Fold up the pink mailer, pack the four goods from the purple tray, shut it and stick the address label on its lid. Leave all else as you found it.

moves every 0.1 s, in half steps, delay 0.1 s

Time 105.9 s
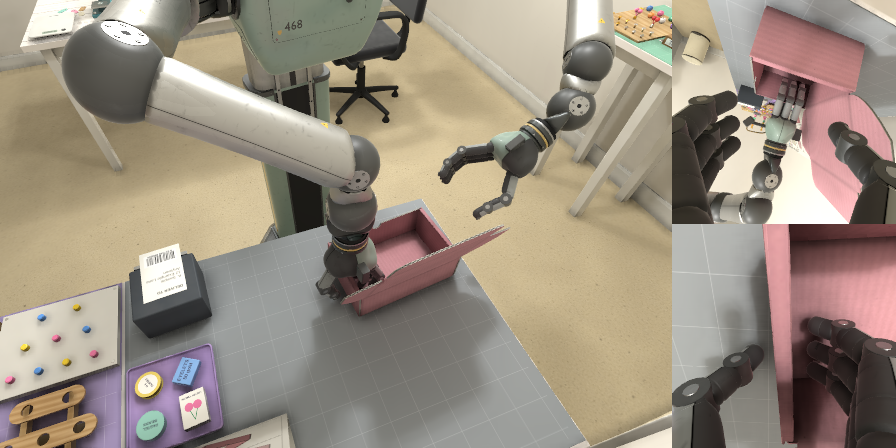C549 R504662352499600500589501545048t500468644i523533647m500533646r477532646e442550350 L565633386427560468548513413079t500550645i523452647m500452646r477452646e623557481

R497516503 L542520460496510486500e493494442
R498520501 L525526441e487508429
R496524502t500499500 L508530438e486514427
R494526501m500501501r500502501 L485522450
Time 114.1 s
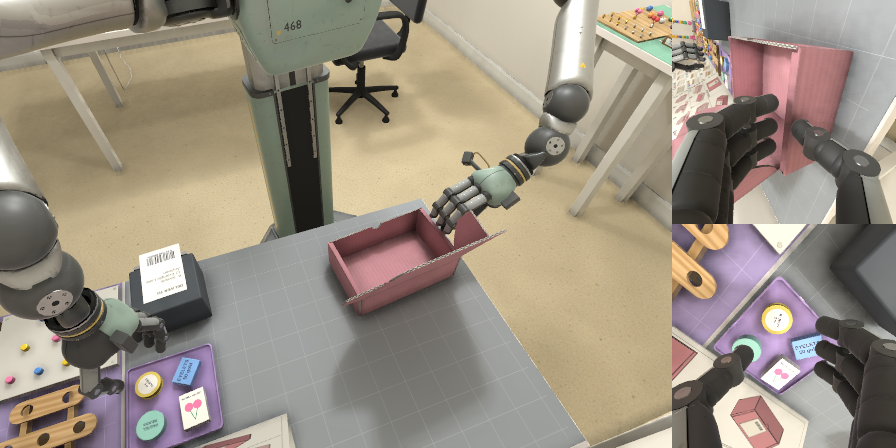C549 R420646308500600500530500595055t500463645i523536646m500536646r477535647e382547365 L554648379423553465548585522011t500516645i523486647m500487647r477487647e621572474

R493524499500468500500e508518492
R497514499499482498500e505510496
R500504500499494498500
R499498503
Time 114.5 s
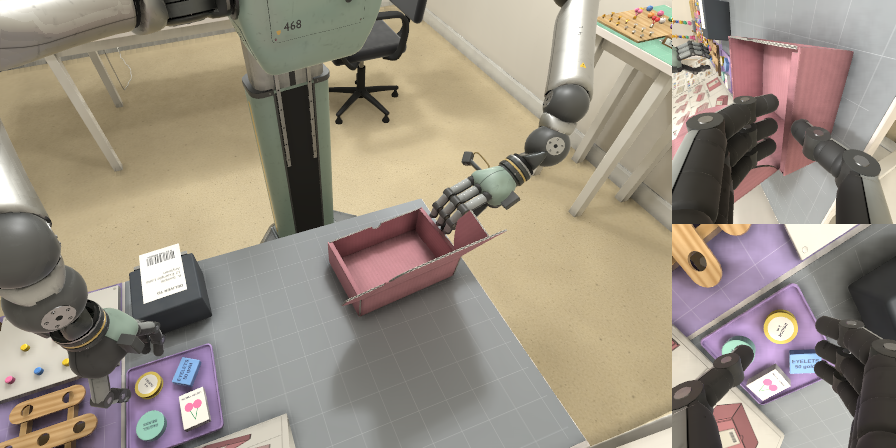C549 R419650307501600500512500599055t500463645i523536646m500536646r477535647e382550365 L553648379423553465548585522011t500516645i523486647m500487647r477487647e621573474

hold
hold
hold
R499530498t500501500
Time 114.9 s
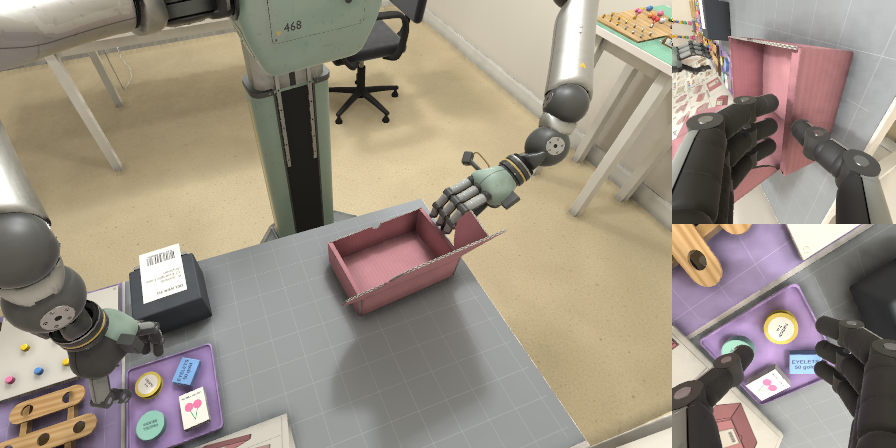C549 R419650307501600500512500599055t500463645i523536646m500536646r477535647e382550365 L554648379423553465548585522011t500516645i523486647m500487647r477487647e621573474

R498560496499502503500t500505500i500498500m500498500r500498500e517534484
R498566496t500501500i500499500m500499500r500499500
R500548500t500504500i500497500m500497500r500497500
R499524503t500499500i500499500m500499500r500499500
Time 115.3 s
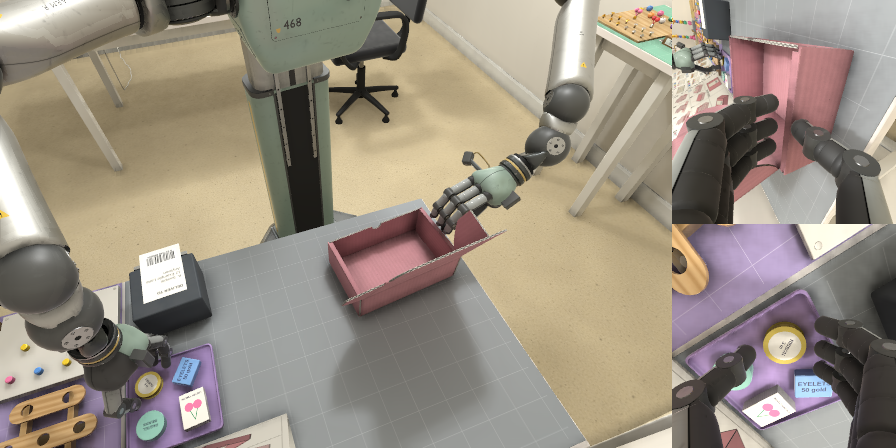C549 R419663306499600500513500599052t500465645i523535646m500535647r477534647e385556362 L554648379423553465548585522011t500516645i523486647m500487647r477487647e621572473

Rr500501500
R499504503t500503500i500497501m500497500r500497500
Rt500507500i500494501m500494500r500494500
Rt500510500i500491501m500491500r500490500
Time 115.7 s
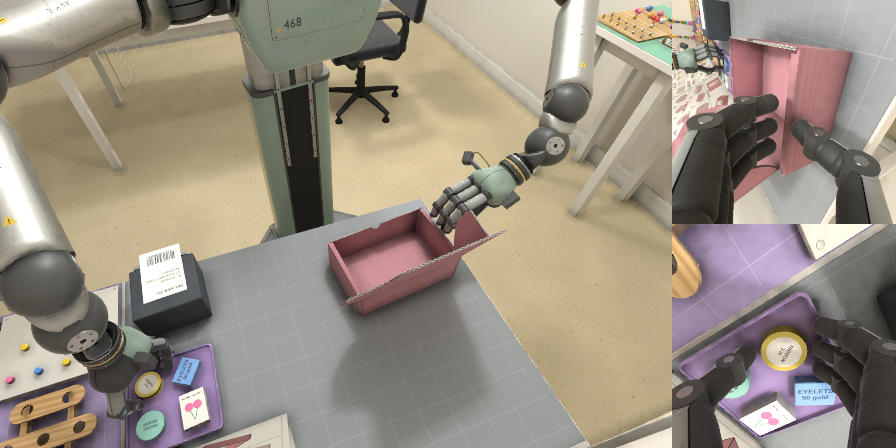C549 R419663306499600501513499599044t500469645i523533646m500531647r477530647e386556362 L554648380423553465548585522011t500516645i523486647m500487647r477487647e621572473

Rt500501500i500500501m500499500r500499500
Rt500504499i500496500m500498499r500498499
Rt500506498i500494499m500496499r500498499
Rt500510497i500492499m500494499r500495499
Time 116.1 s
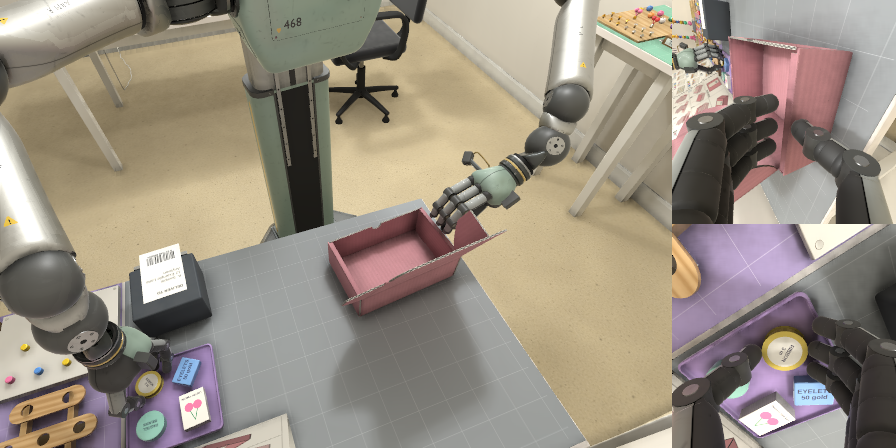C549 R419663306499600501513499599039t500472644i523533646m500529646r477527646e386556362 L554648380423553465548585522011t500516645i523486647m500487647r477487647e621572473

Rt500509498
Rm500493499
Ri500496500m500492499r500498500
R499492503m500490499r500498500
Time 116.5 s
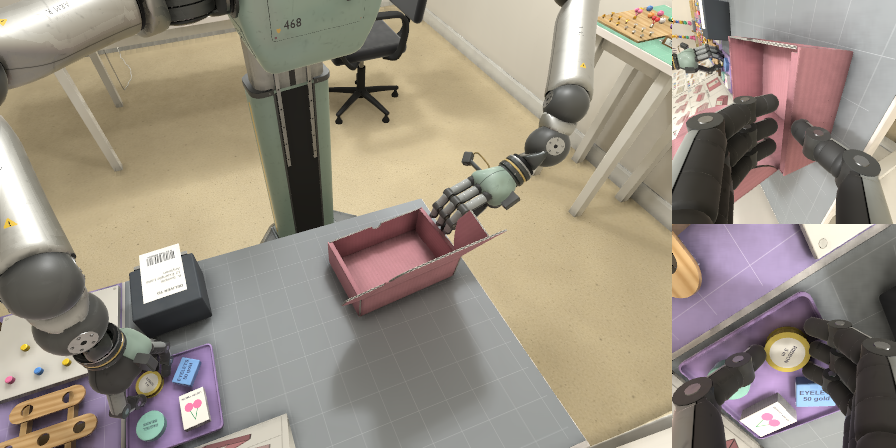C549 R419663306499600500513500599037t500475644i523525645m500530646r477523646e386556362 L554648379423553465548585522011t500516645i523486647m500487647r477487647e621572473

R499478503r500498500
R501456502r500498500
R501432502
R502438504
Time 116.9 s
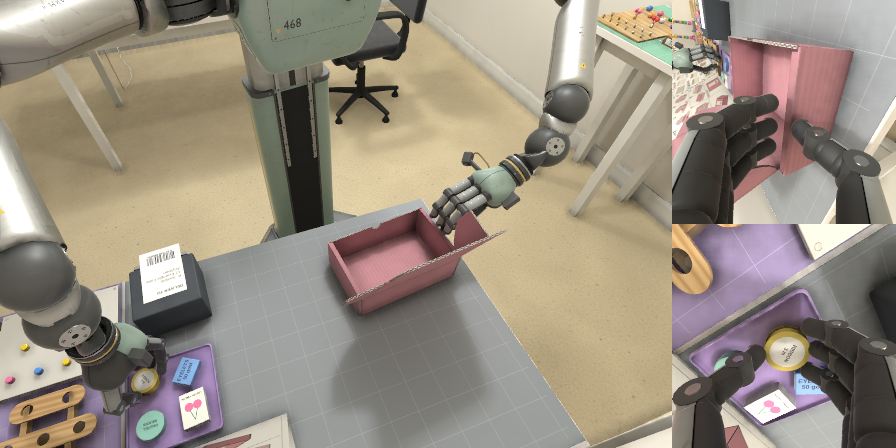C549 R419653306500600499513501599037t500475644i523523645m500529647r477521646e383553364 L554648379423553465548585522011t500516645i523486647m500487647r477487647e621572473

R502466504
hold
hold
R503460503
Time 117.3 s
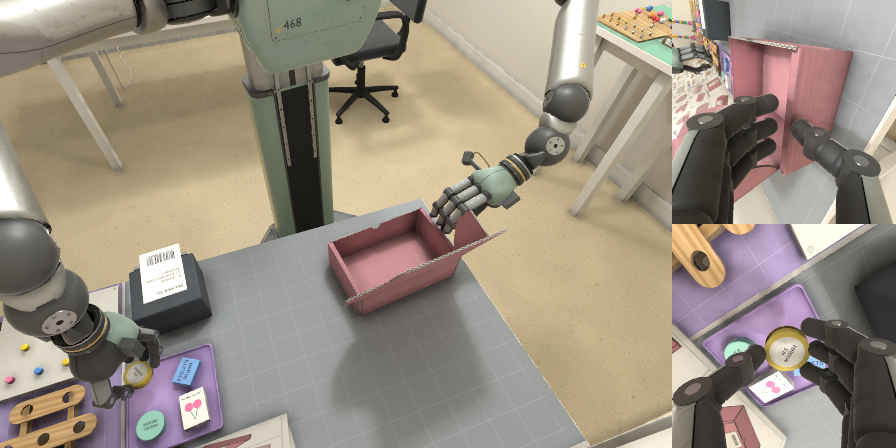C549 R419651306500600500513500599037t500475644i523523645m500529647r477521646e383552364 L554648379423553465548585522011t500516645i523486647m500487647r477487647e621572473

R511424511500504500500t500507499i500499500m500489498r500499500
R536434524499516498500
R557468537499528498500
R573488543499534498500e516494491
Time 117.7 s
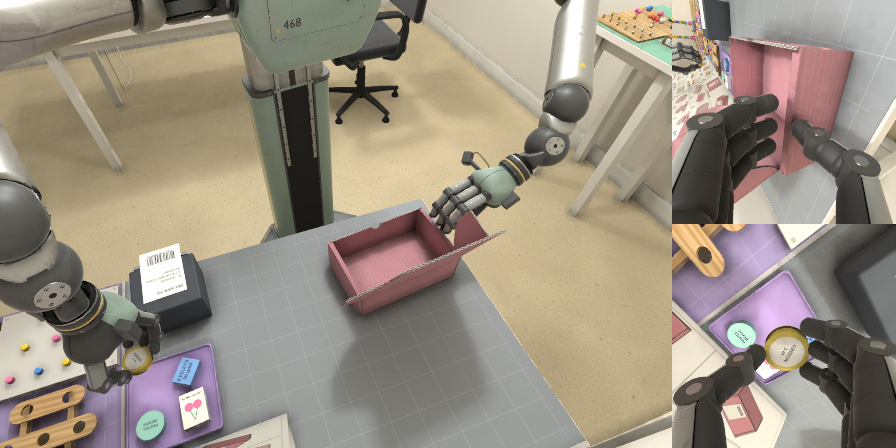C549 R426639310500600499524501597037t500475645i523523645m500529647r477521646e381549365 L553648380423553465548585522011t500516645i523486647m500487647r477487647e621572473

R578498545499536498500t500508498i500499500m500489497r500499500e521496487
R579500547499538498500e524494485
R580498551499540498500
R578498549499538498500e533490481
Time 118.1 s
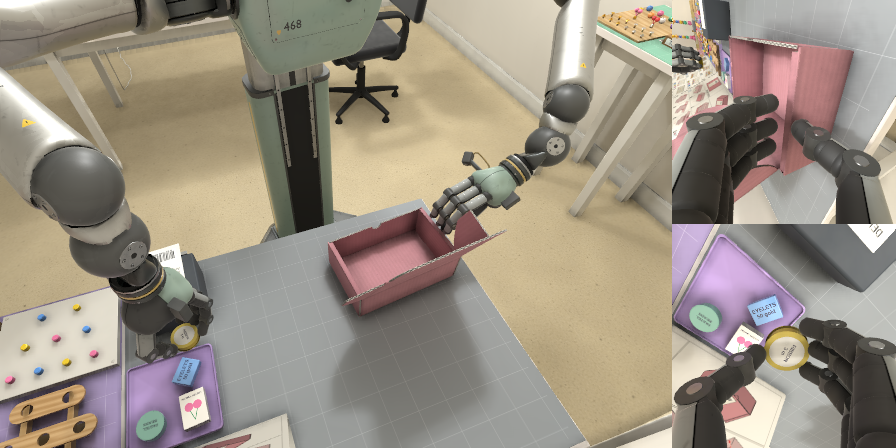C549 R443639320501600498550501587037t500475645i523522645m500529647r477520646e386547363 L554648379423553465548585522011t500516645i523486647m500487647r477487647e621573474

R577498548498536496500e542482480
R579500549498538496500
R577500548499538498500
R577500548499538498500
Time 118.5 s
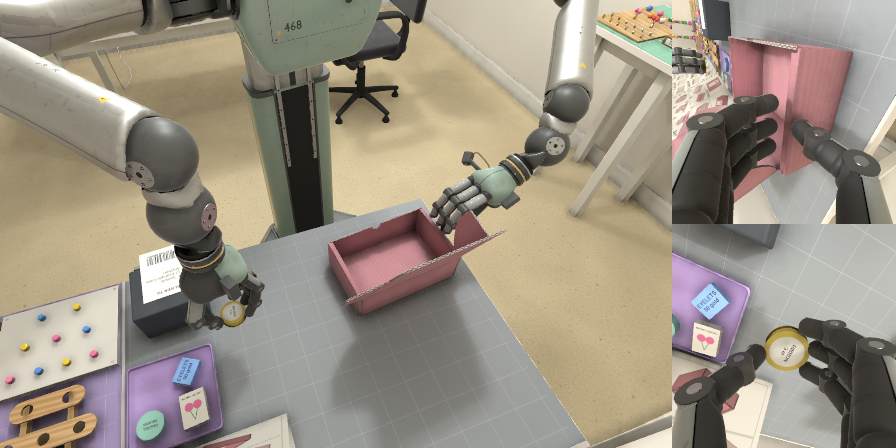C549 R460640330502600497571501570037t500475645i523522645m500529647r477520646e394545358 L554648380423553465548585522011t500516645i523486647m500487647r477487647e621573474

R579498549498538496500
R579498549498536496500e562494478
R578500551498530496500e570478481
R582500554500524496500e575480483
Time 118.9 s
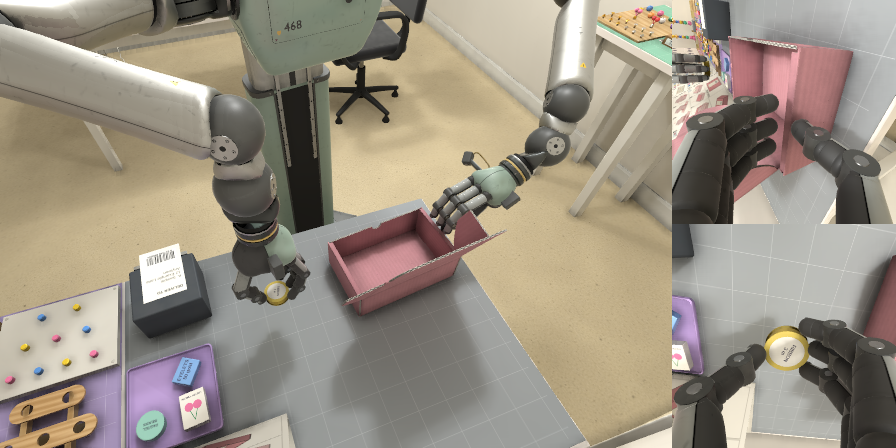C549 R477640340503600495587500550037t500475645i523522645m500529647r477520646e407543354 L554648379423553465548585522011t500516645i523486647m500487647r477487647e621572474

R583500558502516495500e576494485
R584498560501508493500e571502487
R583500562501502493500e570502490 L498498501
R587500565501500493500e582504493
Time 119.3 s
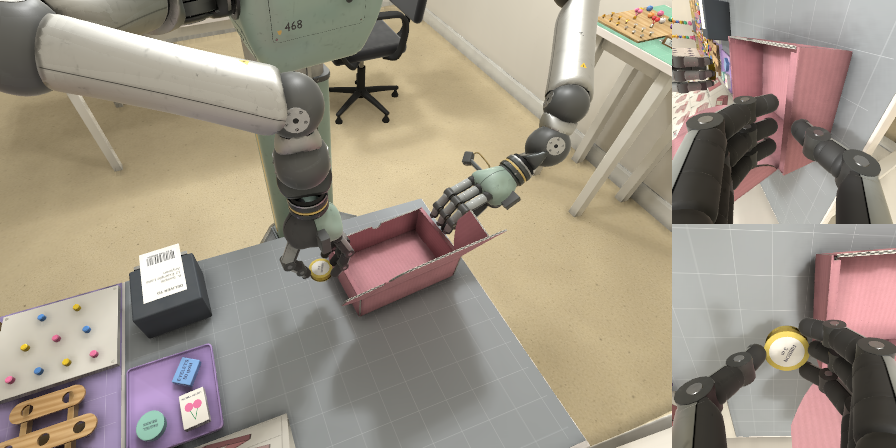C549 R496640353506600496590496543037t500475645i523522645m500529647r477520646e423542351 L554648379423553465548585522011t500516645i523486647m500487647r477487647e621572474

R585500566501500493500e579506497
R586500563503500492500e579506501
R586500563503498492500
R583500562501498493500
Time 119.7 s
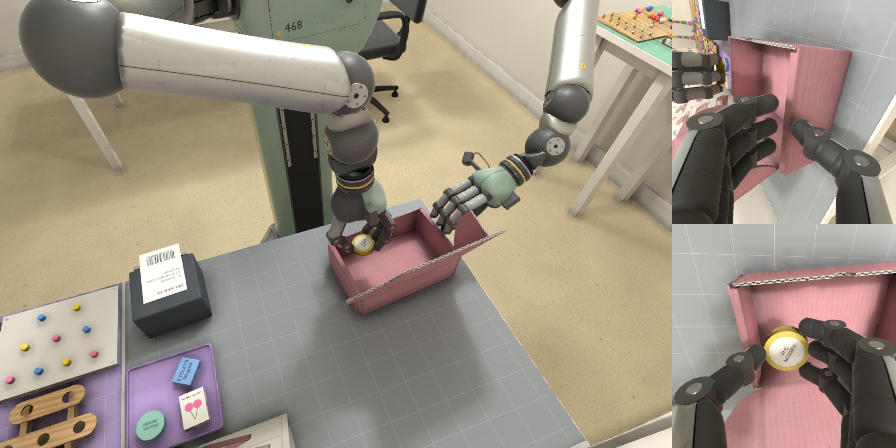C549 R515640366511599498590491543037t500475645i523522645m500529647r477520646e441543351 L554648380423553465548585522011t500516645i523486647m500487647r477487647e621573474

R578508560502500495500
R560532544502500495500
R536558524
R522576510
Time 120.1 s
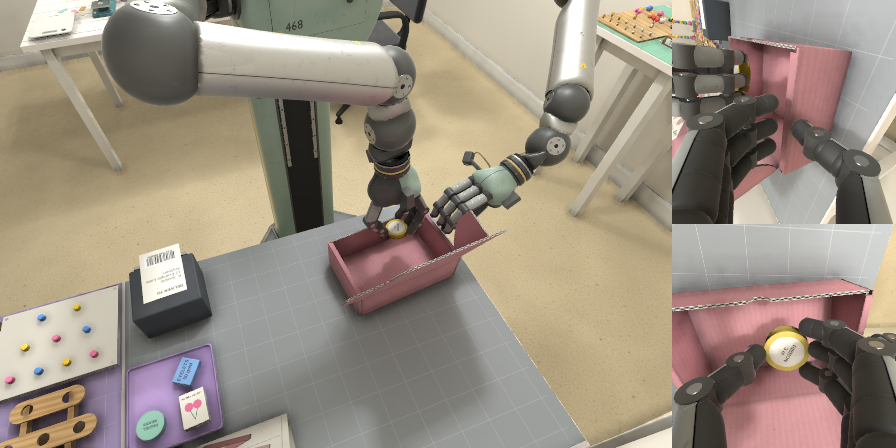C549 R530649376514599499590488543037t500475645i523522645m500529647r477520646e455549353 L554648380423553465548585522011t500516645i523486647m500487647r477487647e621573474

R512580503
R507566501
R503548501t500506499m500491498
R501524502t500502500m500497500
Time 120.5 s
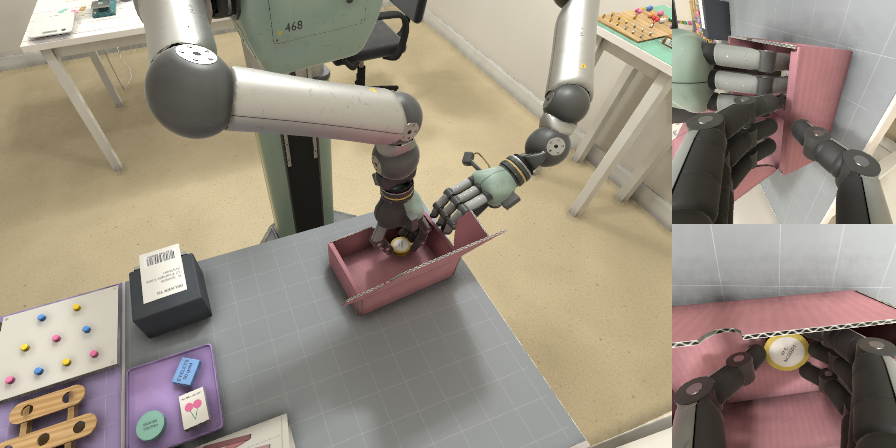C549 R532662376514599499590488543037t500475645i523522645m500529647r477520646e459559354 L554648379423553465548585522011t500516645i523486647m500487647r477487647e621573474

R498506501t500499500m500501500r500501500
R498500501i500501500
Rt500499500i500502500m500501500r500502500
Rt500499500r500502500
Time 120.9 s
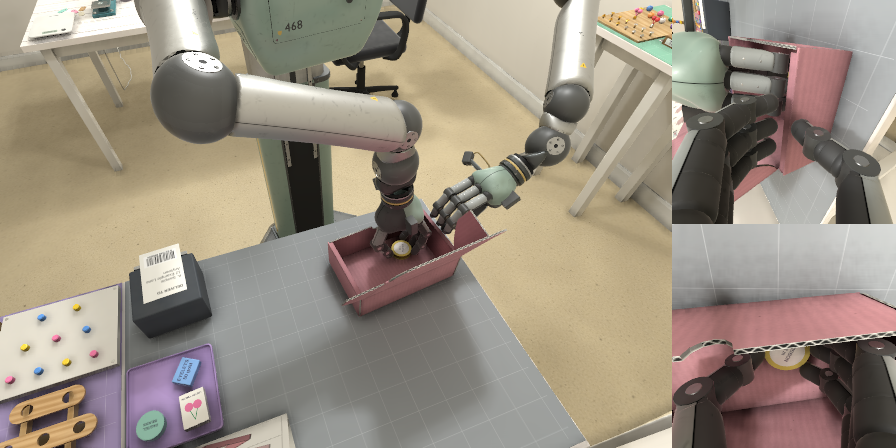C549 R532663376514599499589488543040t500473645i523523645m500531647r477522646e459560354 L554648380423553465548585522011t500516645i523486647m500487647r477487647e621573474

Rt500497500i500504500m500503500r500504500
Rt500492499i500508500m500507499r500509500
Rt500490500i500509501m500506500r500510501
Rt500492500m500503500
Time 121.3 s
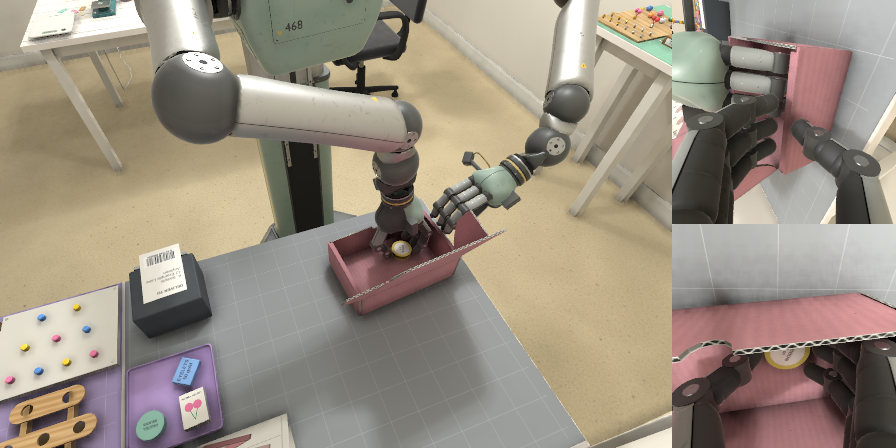C549 R532663376514599499589488543050t500468645i523529646m500536647r477529646e459560354 L554648380423553465548585522011t500516645i523486647m500487647r477487647e621573474

Rt500497501m500499500
Rt500498500m500497499r500502500
Ri500501500
Rt500499500m500498500
R496492502
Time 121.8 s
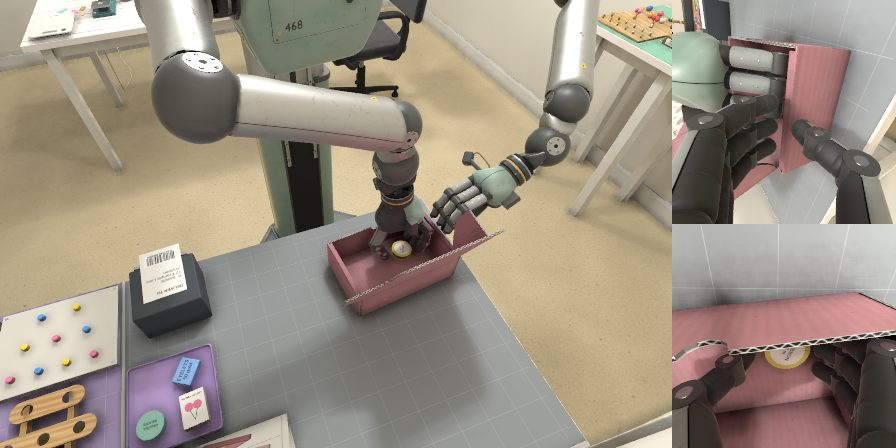C549 R532663376514599499589488543052t500464645i523533646m500534646r477533647e459560354 L554648380423553465548585522011t500516645i523486647m500487647r477487647e621573474

R492456501
R487416501t500501500m500499500
R483396501
R476402495t500499500i500502500m500501500r500501500
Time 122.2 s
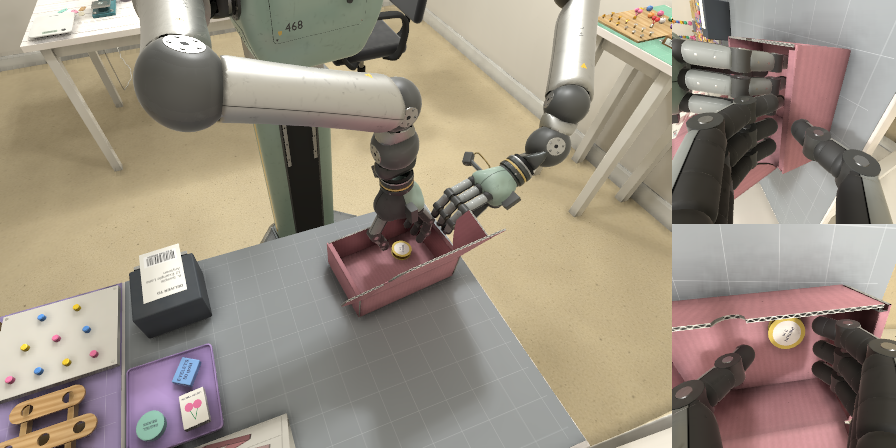C549 R530648376514599499589488543051t500465645i523533646m500534647r477533647e455552353 L554648380423553465548585522011t500516645i523486647m500487647r477487647e621573474

R455436476502500504500t500499500m500501500
R433474455501500506500e439478489
R420494441501500506500r500501500e431484490
R414498437501500506500
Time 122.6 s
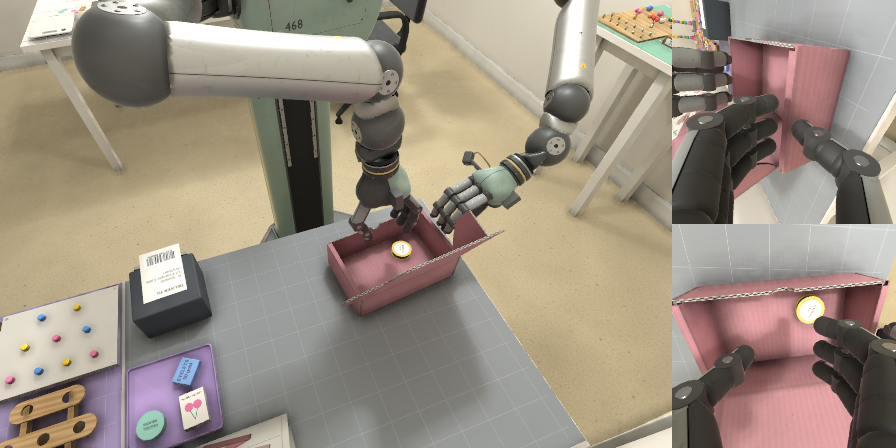C549 R517640367511599499590490543053t500464645i523534646m500534647r477534647e442545351 L554648379423553465548585522011t500516645i523486647m500487647r477487647e621572473

R415498438501500508500
R416498440501500508500
R418498439499500507500
R414498437499500509500e440482506
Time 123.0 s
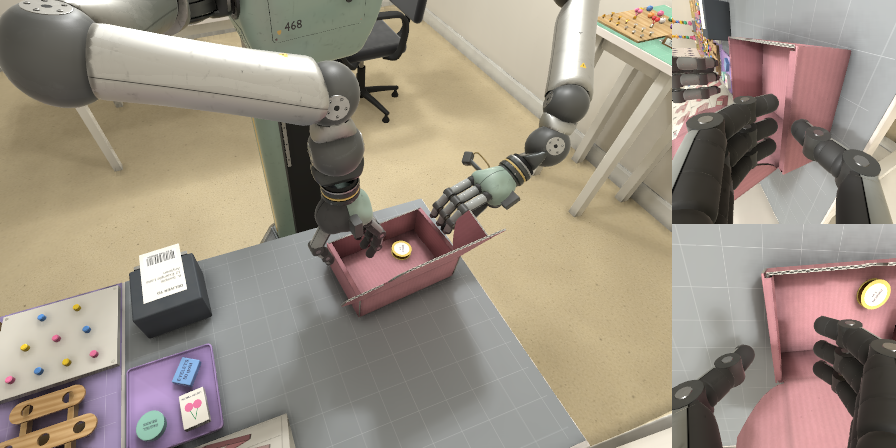C549 R497640352505600499590496543053t500464645i523534646m500534647r477534647e425545350 L554648380423553465548585522011t500516645i523486647m500487647r477487647e621572474

R415498438501500508500e448470511
R418498439501496506500e448480511
R423498442500488504500e450490510
R428498444500482504500
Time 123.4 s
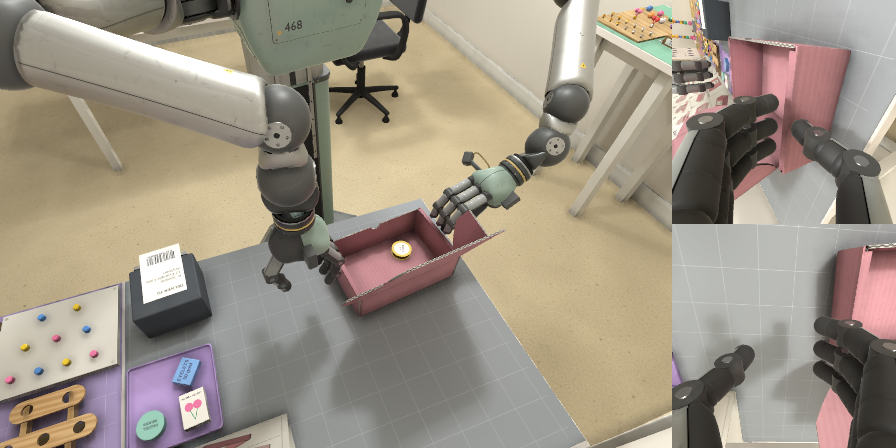C549 R481640341501600500588499547053t500464645i523534646m500534647r477534647e413540353 L554648379423553465548585522011t500516645i523486647m500487647r477487647e621572474

R433498446499474503500
R439498450498468501500
R439498450498464501500
R442498451500464500500
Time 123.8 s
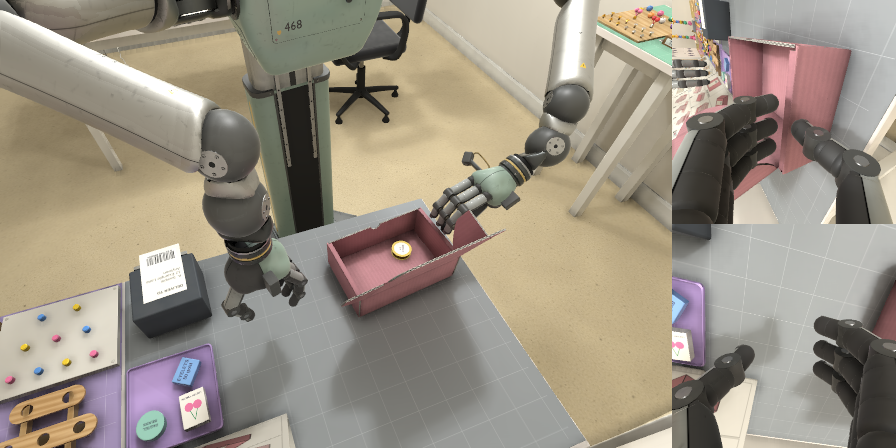C549 R468640329501600500576500565053t500464645i523534646m500534647r477534647e404540355 L554648379423553465548585522011t500516645i523486647m500487647r477487647e621573474

R439498450500464500500
R439498450498464501500
R439498448499462503500
R441498449501464502500
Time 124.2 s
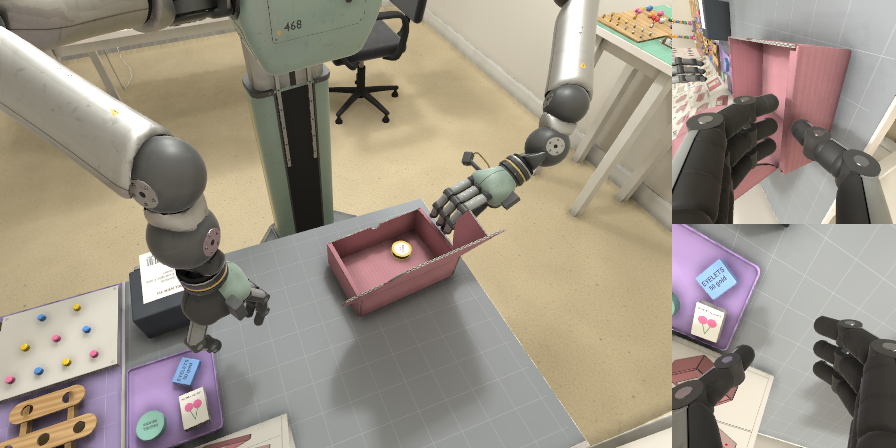C549 R455639318500600500556500583053t500464645i523534646m500534647r477534647e398541357 L554648379423553465548585522011t500516645i523486647m500487647r477487647e621573474

R441496449500462500500
R442496451500462500500
R439496450498464501500
R441498449498464501500
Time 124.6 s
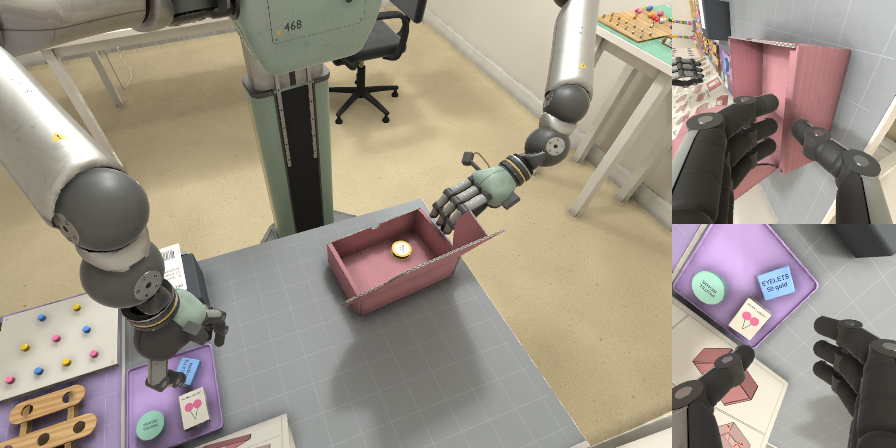C549 R442639306500600500531500595053t500464645i523534646m500534647r477534647e396541358 L554648379423553465548585522011t500516645i523486647m500487647r477487647e621573474

R442498451500464500500
R443498453500464500500e510510493
R444502454498464501500e511518491
R450512458498468501500e517522488
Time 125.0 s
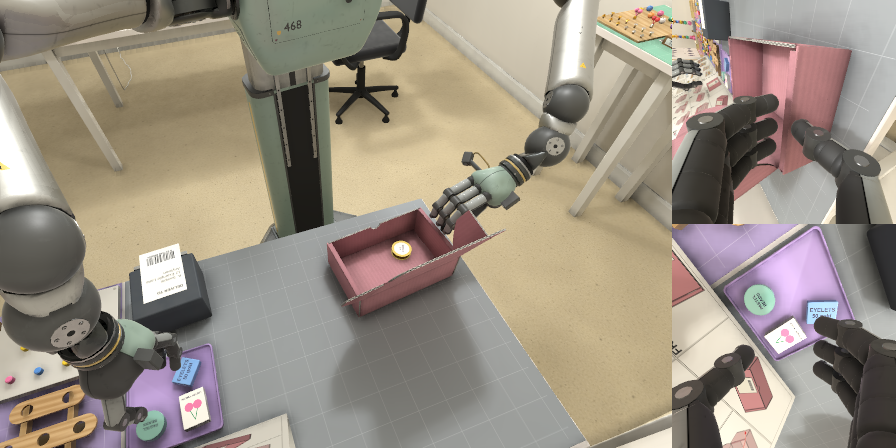C549 R428640294501600500501500600053t500464645i523534646m500534647r477534647e397543358 L554648379423553465548585522011t500516645i523486647m500487647r477487647e621573474

R467542473498480501500e520538485
R485568489500490500500e518548486
R495550498
hold
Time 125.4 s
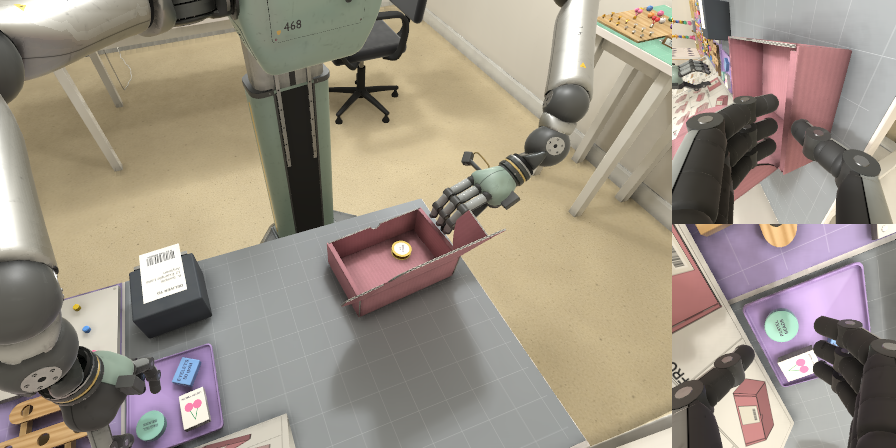C549 R425650291501600501494499600053t500464645i523534646m500534647r477534647e399550355 L554648379423553465548585522011t500516645i523486647m500487647r477487647e621573474

R502496504498500501500
hold
R500504504
R502530504t500501500i500499500m500499500e508528494
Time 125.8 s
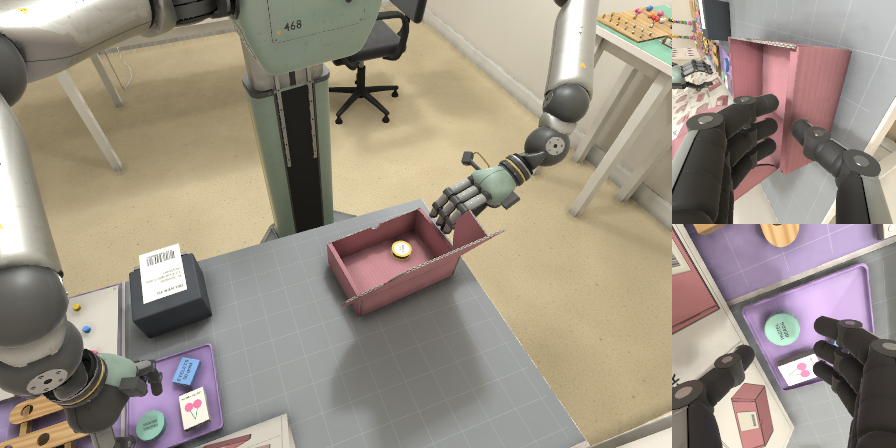C549 R425651291500600500494500600053t500464645i523534646m500534647r477534647e399550356 L554648379423553465548585522011t500516645i523486647m500487647r477487647e621572474

R503558503498502501500e512542493
R502562504e515540494
R502548504
R502524504
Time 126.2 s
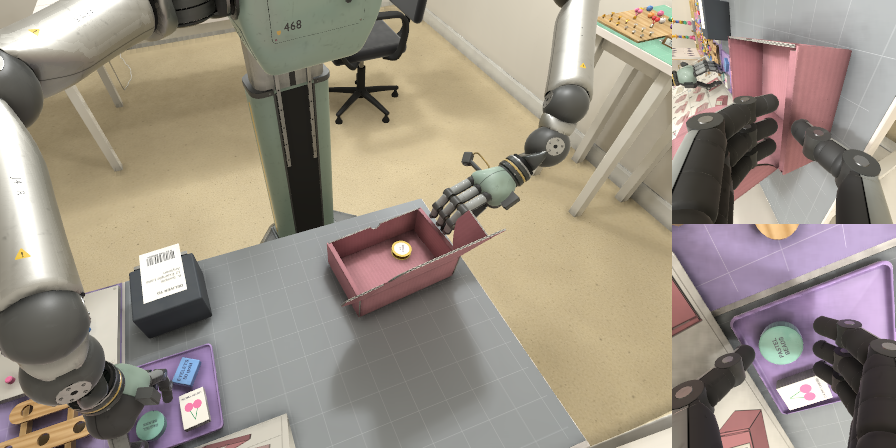C549 R426662291500600500495500600051t500464645i523534646m500534647r477534647e401558354 L554648379423553465548585522011t500516645i523486647m500487647r477487647e621572473

R499506503
Rt500503500i500497500m500496500r500496500
Rt500507500i500493500m500493500r500493500
Rt500510500i500490500m500490500r500490500
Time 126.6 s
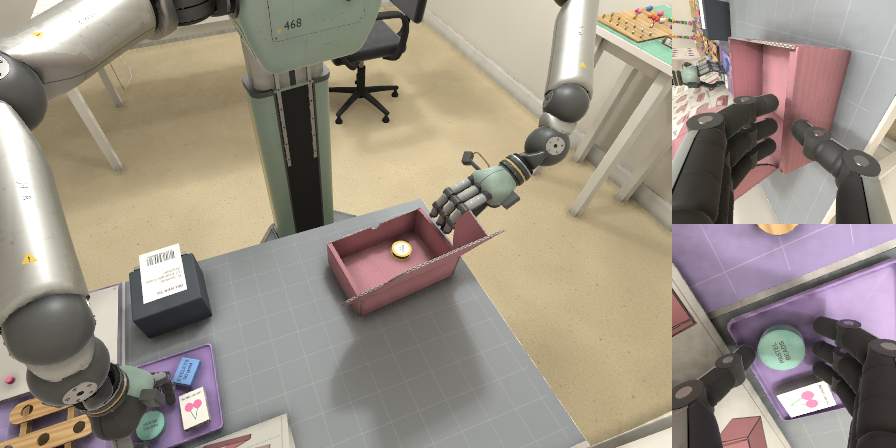C549 R426663291500600498495502600047t500466644i523532646m500531647r477532647e401558355 L554648380423553465548585522011t500516645i523486647m500487647r477487647e621572473

R498504505t500501500i500499500m500499500r500499500
Rt500505500i500498500m500498500r500498500
Rt500507498i500499499m500496499r500498499
Rt500510498i500496499r500496499
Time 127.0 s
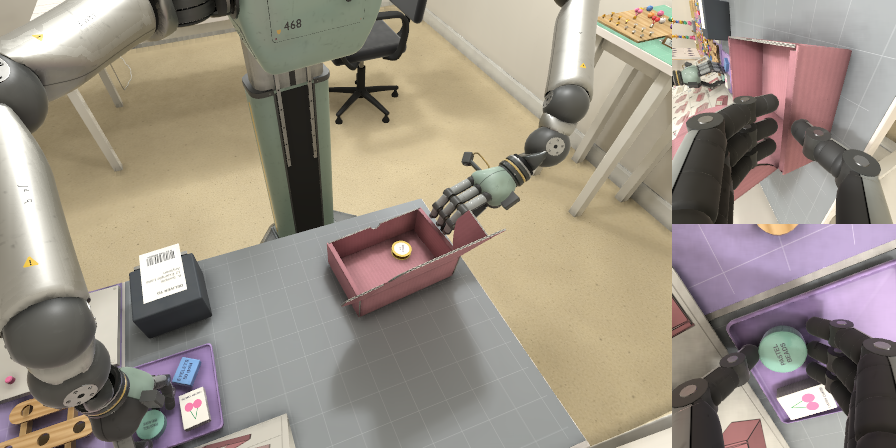C549 R425664291500600499495501600039t500471644i523527646m500528647r477526646e401558354 L554648379423553465548585522011t500516645i523486647m500487647r477487647e621572473

hold
Rt500508498i500496499m500492498r500496499
Ri500497500m500491498
R501490502m500490498
R501474502t500507499
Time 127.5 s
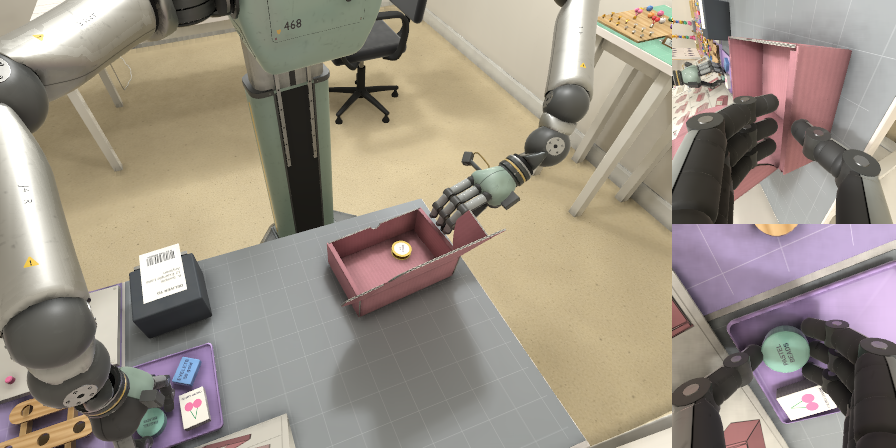C549 R425664291500600500495500600038t500473644i523523645m500529647r477522645e401558354 L554648379423553465548585522011t500516645i523486647m500487647r477487647e621572473

R501454502i500499500r500499500
R500434504
R502440504
R501466502
